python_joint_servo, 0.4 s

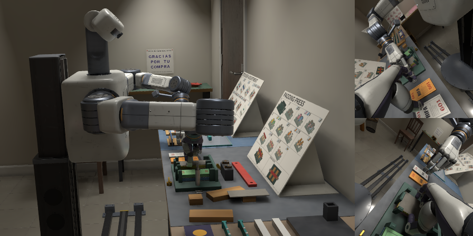R joints 93 30 -104 126 79 -41 10, 339 43 836, -1 1 -100, 0 100 1, 28, tips 16 18 107, 17 77 108, 6 44 65, -10 41 58, -22 40 53. L joints 94 84 -95 136 114 -60 -43, 324 213 889, 0 0 -100, -2 100 0, 59, tips 15 -10 124, 24 -83 125, 7 -84 125, -10 -40 66, -21 -39 59. Torso joints 587. Base. Camera 213 -1449 1328, 6 98 -21, 100 -7 -3
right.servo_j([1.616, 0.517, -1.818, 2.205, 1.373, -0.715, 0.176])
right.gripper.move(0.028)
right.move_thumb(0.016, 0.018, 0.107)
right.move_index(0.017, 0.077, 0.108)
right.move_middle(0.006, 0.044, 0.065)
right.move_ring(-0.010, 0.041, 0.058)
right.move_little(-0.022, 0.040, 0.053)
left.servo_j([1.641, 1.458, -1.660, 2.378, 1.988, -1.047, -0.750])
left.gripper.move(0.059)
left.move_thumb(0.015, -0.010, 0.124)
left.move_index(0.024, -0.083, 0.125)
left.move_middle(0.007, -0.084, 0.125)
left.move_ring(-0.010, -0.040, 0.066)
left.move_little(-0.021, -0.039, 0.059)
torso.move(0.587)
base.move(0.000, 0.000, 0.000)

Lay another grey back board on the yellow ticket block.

right.servo_j([1.616, 0.517, -1.818, 2.207, 1.367, -0.715, 0.181])
right.gripper.move(0.030)
right.move_thumb(0.016, 0.016, 0.108)
right.move_index(0.016, 0.079, 0.109)
right.move_middle(0.006, 0.045, 0.065)
right.move_ring(-0.010, 0.041, 0.057)
right.move_little(-0.021, 0.041, 0.053)
